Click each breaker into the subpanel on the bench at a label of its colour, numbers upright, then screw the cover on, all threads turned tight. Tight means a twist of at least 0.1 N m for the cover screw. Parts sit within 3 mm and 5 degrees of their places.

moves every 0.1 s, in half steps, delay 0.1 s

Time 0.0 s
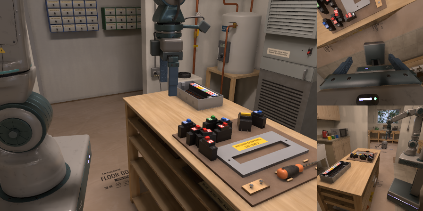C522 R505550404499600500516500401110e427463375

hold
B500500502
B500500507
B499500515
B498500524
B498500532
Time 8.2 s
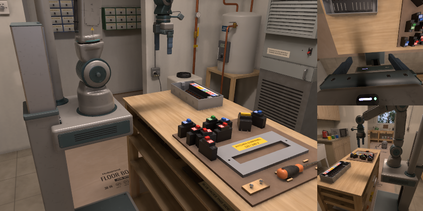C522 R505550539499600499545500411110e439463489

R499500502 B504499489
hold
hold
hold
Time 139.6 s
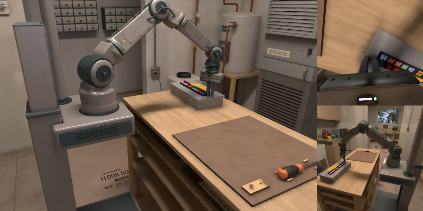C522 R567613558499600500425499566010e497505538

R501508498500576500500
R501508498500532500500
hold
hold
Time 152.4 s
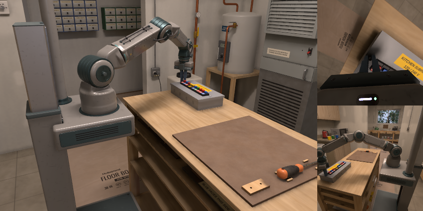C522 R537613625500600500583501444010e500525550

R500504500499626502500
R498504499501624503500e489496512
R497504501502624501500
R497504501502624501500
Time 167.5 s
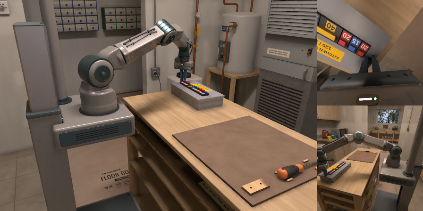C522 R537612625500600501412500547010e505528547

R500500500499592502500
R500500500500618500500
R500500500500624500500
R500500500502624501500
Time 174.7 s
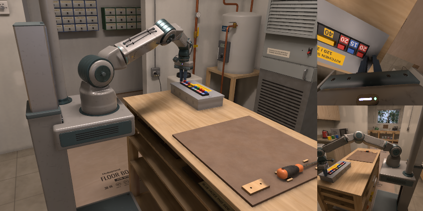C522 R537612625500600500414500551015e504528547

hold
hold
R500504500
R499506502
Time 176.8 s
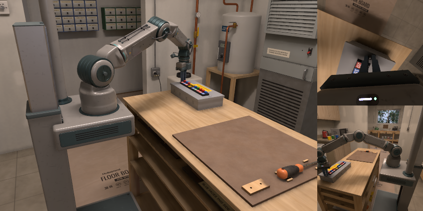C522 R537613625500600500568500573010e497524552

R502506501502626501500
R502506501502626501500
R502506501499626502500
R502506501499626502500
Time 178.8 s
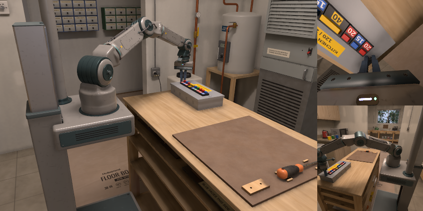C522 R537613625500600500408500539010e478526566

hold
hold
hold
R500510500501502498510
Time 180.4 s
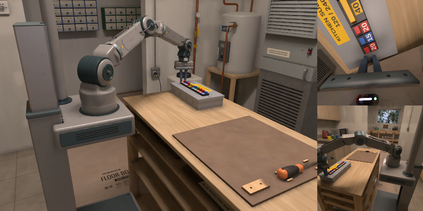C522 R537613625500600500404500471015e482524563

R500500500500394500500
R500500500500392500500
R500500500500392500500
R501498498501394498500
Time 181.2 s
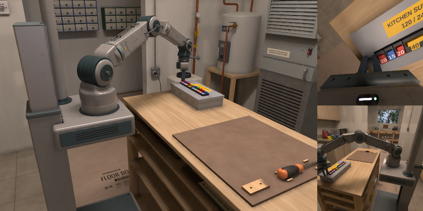C522 R537613625499600501502501400015e487522559

hold
hold
R500502500
R499504502
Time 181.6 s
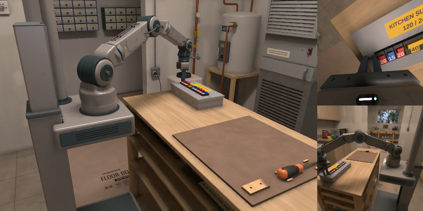C522 R537613625499600501505501400015e487522559

hold
R498504499500500500485
hold
R499504502
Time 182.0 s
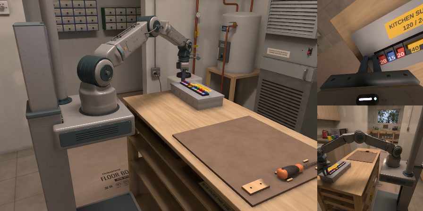C522 R537613625500600501505501400010e487522559

hold
R499504502500508500500
R499504502499544502500
R499506502499584502500
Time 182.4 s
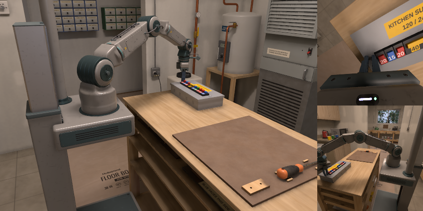C522 R537613625500600501500501400010e487522559

R499506502499608502500
R499506502500612500500
R499506502500612500500
R499506502500612500500
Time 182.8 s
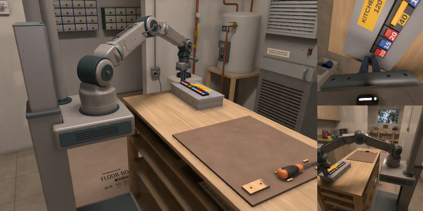C522 R537613625500600500434500425010e484523561

R499506502501614503500
R499506502501614503500
R499506502502614501500
R499506502500614500500
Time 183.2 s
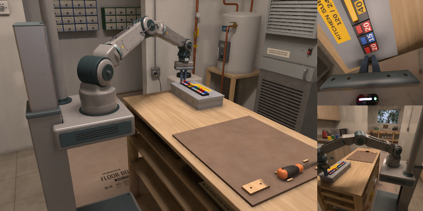C522 R537613625499600500400499494010e481524564

R499508502499614502500
R499508502499606502500
R499508502502570501500
hold
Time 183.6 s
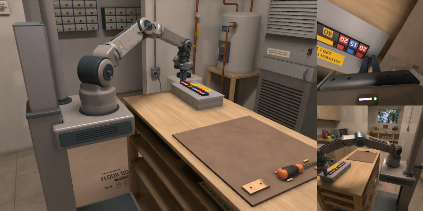C522 R537613625500600500423500563010e478526566

hold
R499508502500502500500
hold
hold
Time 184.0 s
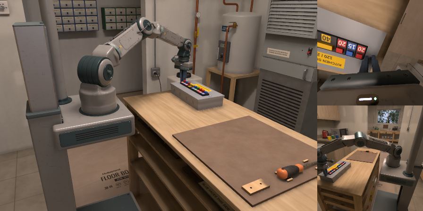C522 R537613625500600500426500568010e477526566

R499508502500500500510
R499508502500500500505
R501508498500500500500
hold
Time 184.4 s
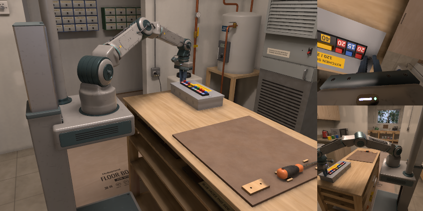C522 R537613625500600500426500568015e477526567

hold
hold
R500506500500498500500
R500502500500488500500
R500498500500474500500
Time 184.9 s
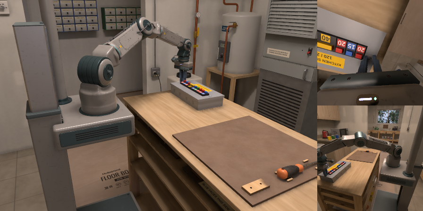C522 R537613625500600500425500567015e477526567

R500498500500442500500
R500498500500412500500e508494493
R500498500500396500500
R500498500501394498500
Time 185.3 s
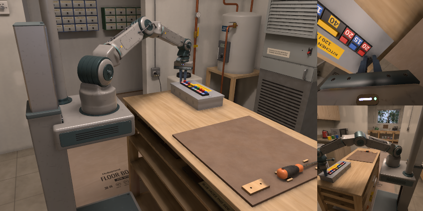C522 R537613625500600500404500527015e478525566

R501498498501394498500
R501498498500394500500
R500500500500394500500
R500500500500392500500
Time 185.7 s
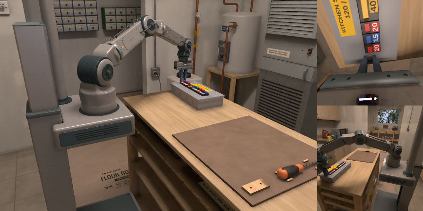C522 R537612625500600500411500454015e481523563

R500500500501392498500
R500500500501394498500
R500500500500394500500
R501500498498400499500
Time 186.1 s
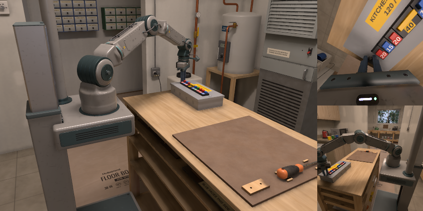C522 R537613625500600501466500406015e484522561

R501500498500434500500
hold
R500500500500496500500
R500500500
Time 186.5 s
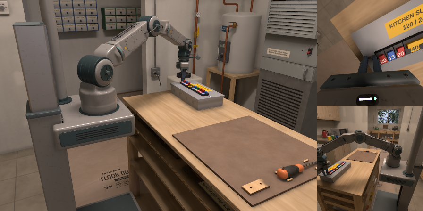C522 R537612625499600500505500400015e487522559

hold
R500502500
R500504500
R500504500
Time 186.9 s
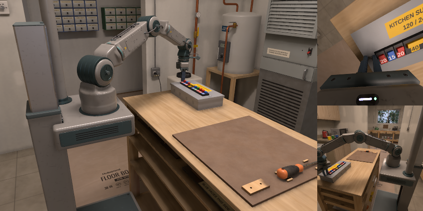C522 R537613625499600500504500400015e487523559

R500504500500500500485
hold
hold
hold
R500504500500508500500
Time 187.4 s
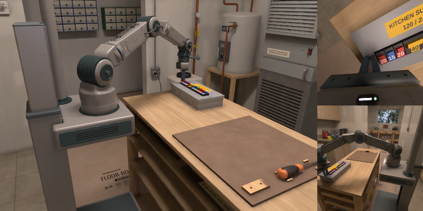C522 R537613625499600500504500400010e487523559

R500504500500544500500
R500504500500584500500
R500504500502606501500
R500504500502612501500
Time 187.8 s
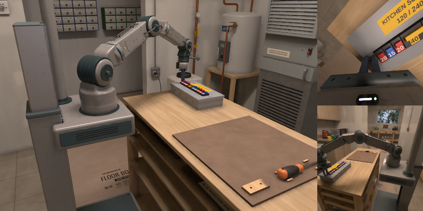C522 R537613625500600500476500403010e485523560

R500506500501614503500
R500506500499614502500
R500506500499614502500
R500506500499614502500
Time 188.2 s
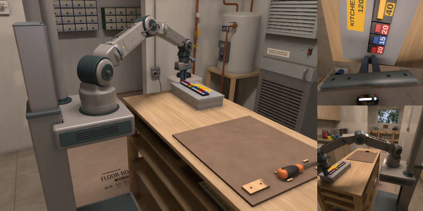C522 R537613625499600500415500448010e482524563

R498506499499614502500
R498506499500614500500
R498506499500612500500
R498506499501606503500
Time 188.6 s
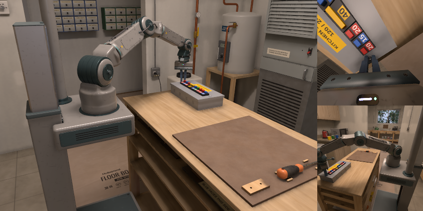C522 R537613625500600500403500524010e479525565

R498506499501570503500
R498506499499530502500
hold
hold
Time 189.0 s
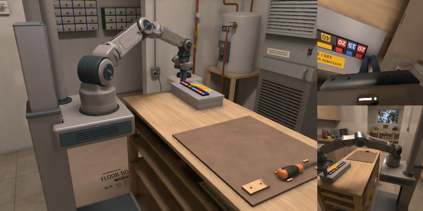C522 R537613625500600500426500567010e477526567

R498506499500500500510
R498508499500500500505
hold
hold
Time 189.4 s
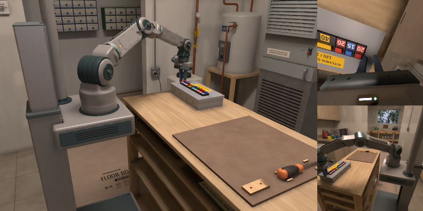C522 R537613625500600501426500567018e477526567

hold
hold
hold
R498502499499490502500
R498498499499472502500
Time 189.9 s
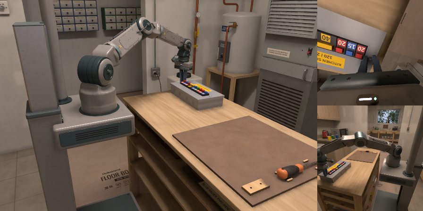C522 R537613625500600500426500567015e477526567

R500498500500440500500
R500498500501412498500
R500498500500398500500
R500498500500394500500
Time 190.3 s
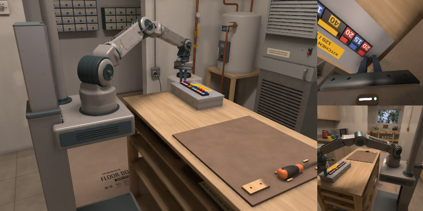C522 R537613625500600500404500527015e478525566

R500500500500394500500
R500500500501394498500
R500500500501394498500
R500500500500394500500
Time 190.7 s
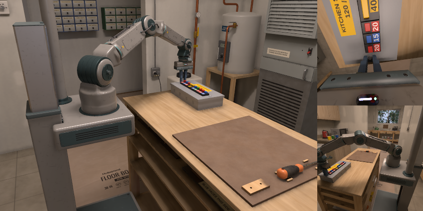C522 R537613625500600500411500454015e481524563

R500498500500394500500
R500498500500392500500
R501498498501392498500
R501500498501400498500
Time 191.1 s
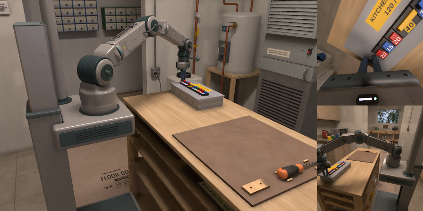C522 R537612625499600500476500403015e486522560

R500500500500436500500
R498502499500474500500
hold
hold
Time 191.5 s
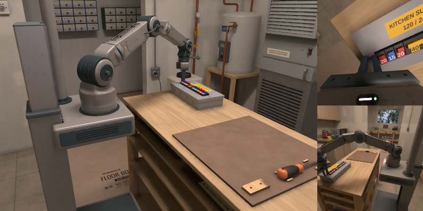C522 R537613625500600501505501400015e487522559

R500500500
R499504502
hold
R500506500500500500485
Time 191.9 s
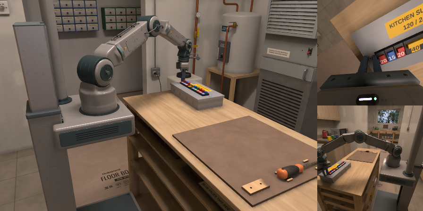C522 R537613625500600501504501400015e487522559

hold
hold
hold
R499506502499508502500
R499506502499544502500
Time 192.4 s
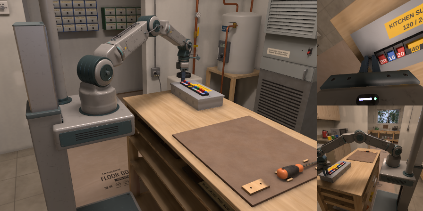C522 R537613625500600501504501400010e487522559

R499506502499584502500
R500506500500606500500
R500506500500612500500
R500506500499614502500
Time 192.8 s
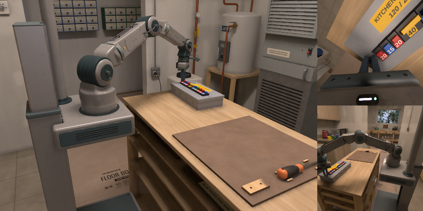C522 R537613625500600500450500414010e484523561

R499506502499614502500
R497508501501614503500e477510517
R497508501500614500500
R498508499499614502500
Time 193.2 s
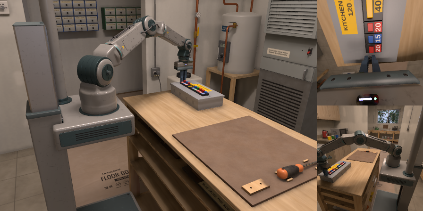C522 R537613625499600500406500465010e481524563

R498508499499614502500
R498508499501614503500
R498508499499608502500
R498508499499572502500
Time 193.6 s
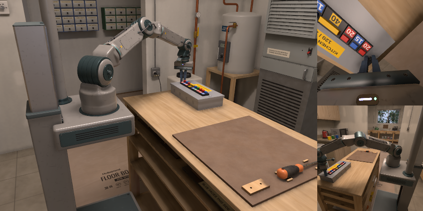C522 R537613625500600501413499550010e477526567

R497508501
hold
hold
R497508501500502500510
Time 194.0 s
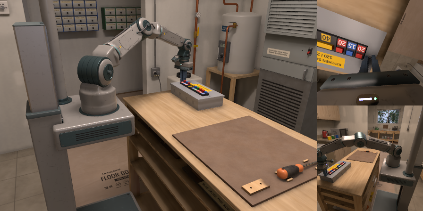C522 R537613625500600500426500567010e477527567

R497508501500502500505
hold
hold
R498496499
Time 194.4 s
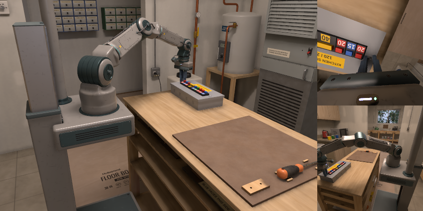C522 R537613625500600500426500568015e476527567

R498476499
R495450493502500501540
R487434482502500501540
R472432464500500500540
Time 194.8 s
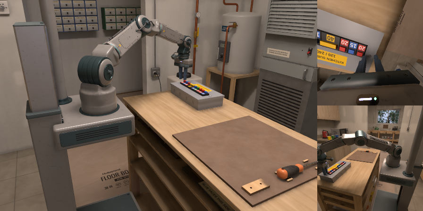C522 R536607625499600501426499568038e475524566

R459432446500500500540
R450438438500500500540
R447442434500500500518
R453450440
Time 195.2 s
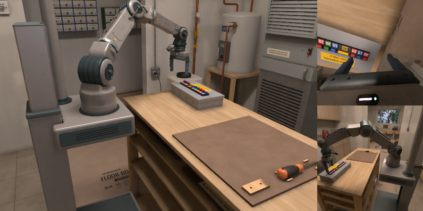C522 R528594613500600501426499568110e467506560

R463460455
R479476472
R491490488
hold
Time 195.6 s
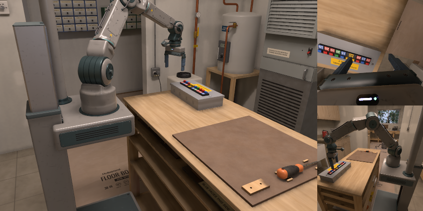C522 R522586605500600501426499568110e459494553

R500500500
hold
hold
hold
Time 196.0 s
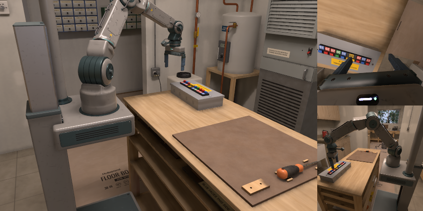C522 R522586605500600501426499568110e459494553

hold
hold
hold
hold
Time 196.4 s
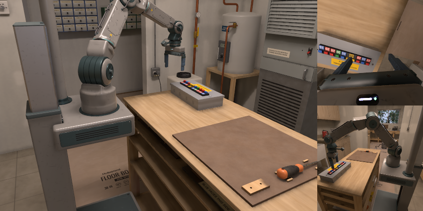C522 R522586605500600501426499568110e459494553

done
